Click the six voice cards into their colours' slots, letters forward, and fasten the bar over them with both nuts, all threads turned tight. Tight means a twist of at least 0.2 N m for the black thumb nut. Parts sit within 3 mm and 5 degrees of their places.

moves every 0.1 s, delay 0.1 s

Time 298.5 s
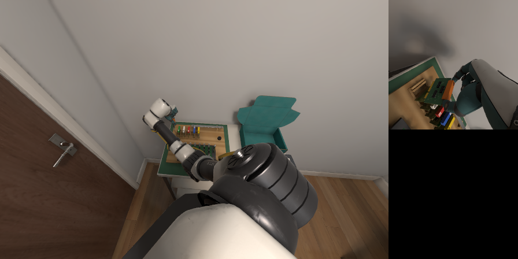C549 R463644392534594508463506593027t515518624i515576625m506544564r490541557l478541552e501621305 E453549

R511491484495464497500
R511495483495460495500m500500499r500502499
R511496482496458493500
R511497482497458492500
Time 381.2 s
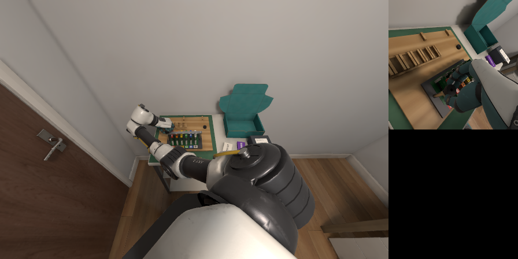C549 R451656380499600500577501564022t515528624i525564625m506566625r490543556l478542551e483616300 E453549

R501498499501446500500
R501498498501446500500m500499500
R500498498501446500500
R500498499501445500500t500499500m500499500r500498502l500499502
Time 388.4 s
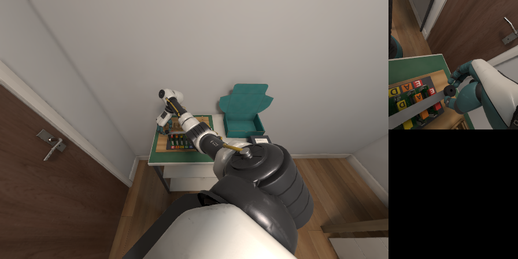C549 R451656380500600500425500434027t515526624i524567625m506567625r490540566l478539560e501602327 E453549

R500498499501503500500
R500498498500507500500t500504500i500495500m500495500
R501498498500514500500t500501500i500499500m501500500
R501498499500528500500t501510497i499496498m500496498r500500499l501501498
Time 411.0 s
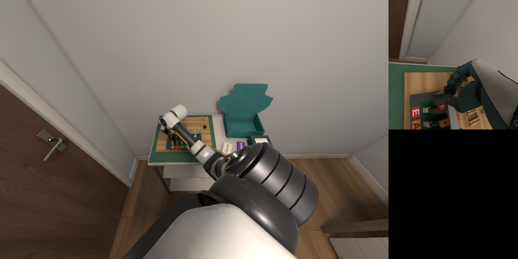C549 R451657380499600500429500570018t515531624i524563625m506563625r490541559l479540553e514626300 E453549

R499498499500556499500
R499498499500555499500
R500498499500554499500r499501499l500501499
R500498499500555498500
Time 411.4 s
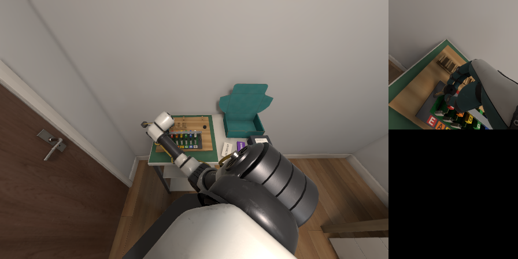C549 R451657380499600499500501600018t515530624i524563625m506562625r490541557l478541552e498625294 E453549

R499498499500556498500
R499498500500555499500
R499498500500555499500
R500497499500550499500
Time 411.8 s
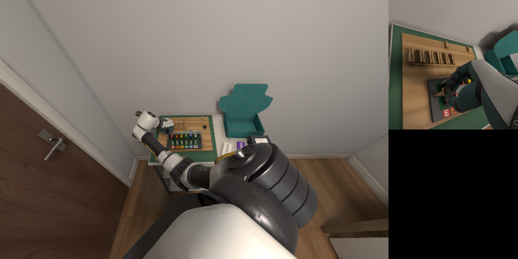C549 R451657381499600500572501570017t516530624i524563625m506562625r490542556l478542551e481614302 E453549

R500497499500544499500
R500497500500537499500
R501497499499522500500
hold
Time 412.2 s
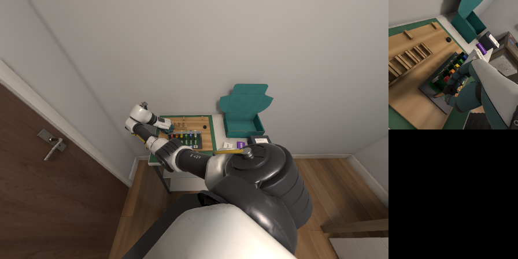C549 R451657380500600501598500518018t515530624i524563625m506562625r490542556l478542551e473600311 E453549

hold
R501497499500491499500t503522493i499490497m500490496r500501499
R501498499500481499500t501510497i499496499m500496498
R500498499500468500500t500499500i500501500m500501500r500499500
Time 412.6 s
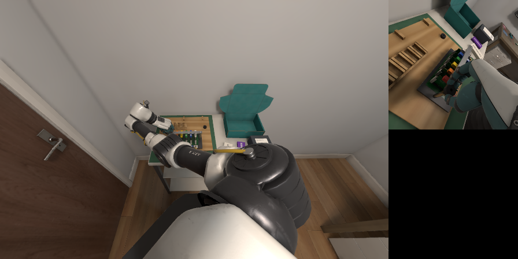C549 R451657380500600500598500519017t515530624i524563625m506561625r490542556l478542551e474601310 E453549

R500498499500457500500t499498500i500503500m500503500r500499500
R500498499500450500500t500497500i500503500m500503500
R500498499500447500500
R500498499500446500500t500499500i500499500
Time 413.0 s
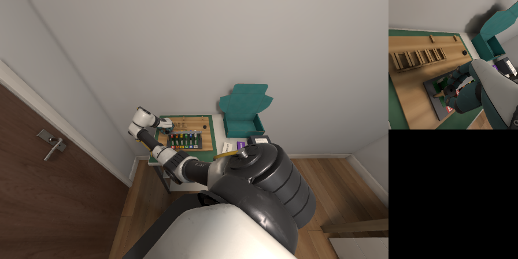C549 R451657380500600500565500576024t515527624i524566625m506565625r490542556l478542551e487619297 E453549

R501499498500445500500i500499500m500502500r500500502l500499501
R500499498500446500500l500498502
R500498498500447500500i500501500r500498503l501498503
R500498499500446500500r500498503
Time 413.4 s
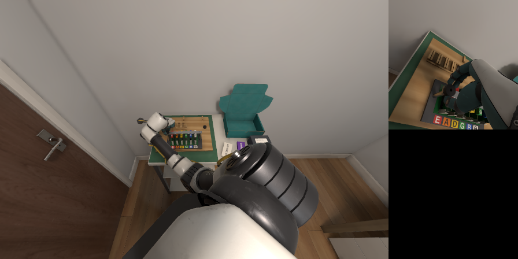C549 R451657381500600500492500600025t515526624i524565625m506567625r490541558l478540553e503626295 E453549

R500498499500446500500i500501500r500498503l501499503
R499498499500446501500r500500502l501499503
R499499498499445501500i500501500r500500502
R500499498499446500500r500500502l500500502
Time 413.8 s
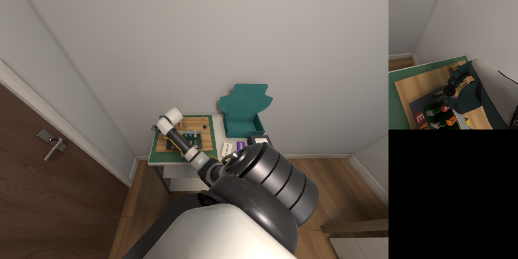C549 R451656380501600501424500565026t515526624i524567625m506567625r490539562l479539556e518624305 E453549

R500498499499446500500r500500502l500500502
R500498499499445500500r500500502
R500498499498446500500r500500502l500500502
R500498499498450500500
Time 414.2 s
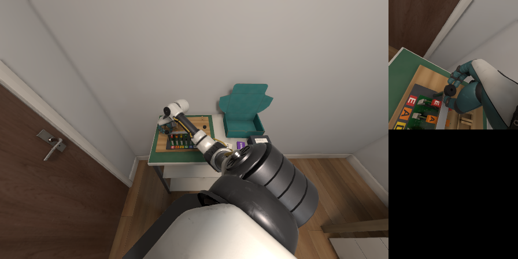C549 R451657380501600501400501501026t515526624i524567625m506567625r490539564l479539558e518617316 E453549

R499497499499455500500r500501501
R499497498499462501500r500501501
R500497498499478501500
R501497498500492500500
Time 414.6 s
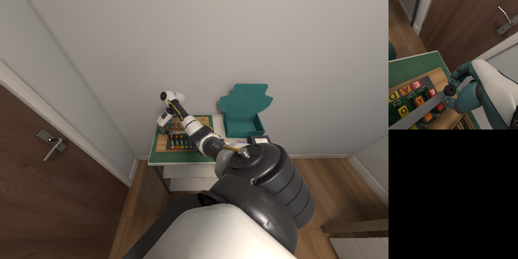C549 R451657380500600500423500436026t515526624i524567625m506567625r490540566l478539559e501602327 E453549

hold
hold
R500498498500502500500t500505500i500496500m500495500
R499498498500504500500
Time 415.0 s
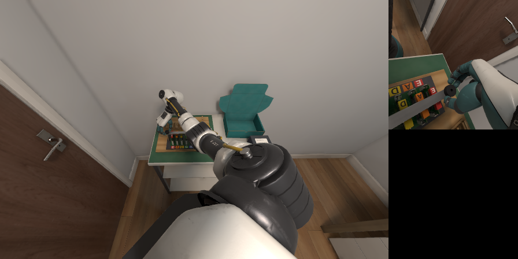C549 R451656380500600500425500434026t515526624i524567625m506567625r490540566l478539560e500602327 E453549

R500498498500507500500i500496500m500495500
R501498498500513500500t500499500i500496500m500500499
R501499499501527500500t501509497i499497499m500496498r500500499l500500499
R501499499501539500500t502520494i498493497m500491496r500500497l501500498
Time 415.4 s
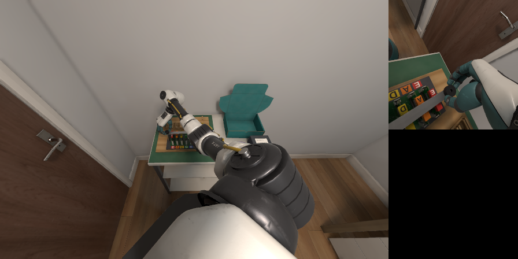C549 R451656380500600500415500447021t515528625i524563626m506564625r490540566l478539559e508608324 E453549

R501498498500544500500t503526491i498489496m499488495l501501497
R500498498500546500500r500500497
R499498498500546500500i498488496r500500497l501500497
R499498498501546500500m500488495r500500497l500500498
